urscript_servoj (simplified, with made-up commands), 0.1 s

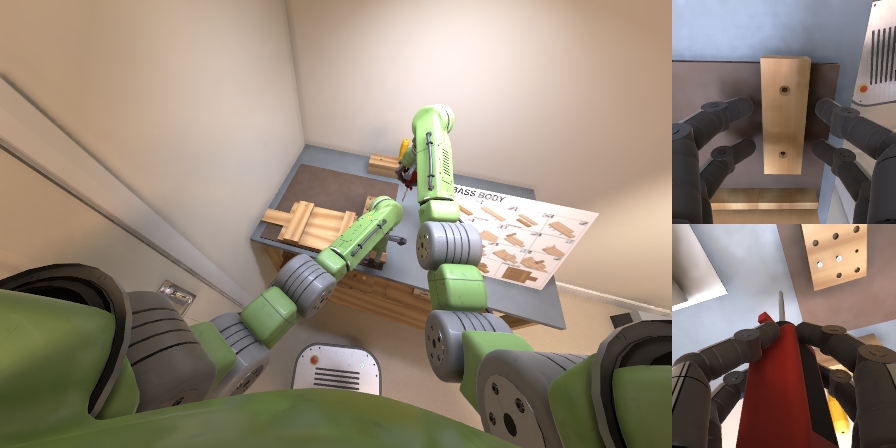R joints -2 26 54 30 36 -120 -22, 687 -200 229, 23 -8 -97, 45 89 3, 10, tips 20 -10 143, 18 16 145, -18 25 146, -18 -21 145. L joints -36 10 58 18 33 -104 57, 486 -95 37, -1 0 -100, -98 20 1, 47, tips 18 31 147, 18 -31 147, -18 -31 147, -18 31 147. Torso joints 809. Base. Camera 106 5 793, 55 5 -84, 10 -100 0
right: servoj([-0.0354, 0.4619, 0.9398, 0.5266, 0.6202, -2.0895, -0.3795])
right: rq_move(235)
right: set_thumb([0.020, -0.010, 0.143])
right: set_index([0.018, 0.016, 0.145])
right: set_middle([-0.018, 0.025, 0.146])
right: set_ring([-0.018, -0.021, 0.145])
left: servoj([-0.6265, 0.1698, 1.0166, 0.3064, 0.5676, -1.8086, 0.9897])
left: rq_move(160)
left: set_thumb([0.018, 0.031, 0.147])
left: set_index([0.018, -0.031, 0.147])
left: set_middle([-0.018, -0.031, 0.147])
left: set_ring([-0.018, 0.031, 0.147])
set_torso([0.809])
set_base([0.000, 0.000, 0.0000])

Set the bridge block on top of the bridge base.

right: servoj([-0.0356, 0.4602, 0.9433, 0.5272, 0.6216, -2.0924, -0.3779])
right: rq_move(255)
right: set_thumb([0.019, 0.013, 0.129])
right: set_index([0.018, -0.024, 0.119])
right: set_middle([-0.016, -0.019, 0.123])
right: set_ring([-0.016, 0.022, 0.120])
left: servoj([-0.6263, 0.1800, 0.9812, 0.3082, 0.5510, -1.7725, 0.9723])
left: rq_move(161)
left: set_thumb([0.018, 0.032, 0.147])
left: set_index([0.018, -0.032, 0.147])
set_base([0.000, 0.000, -0.0003])
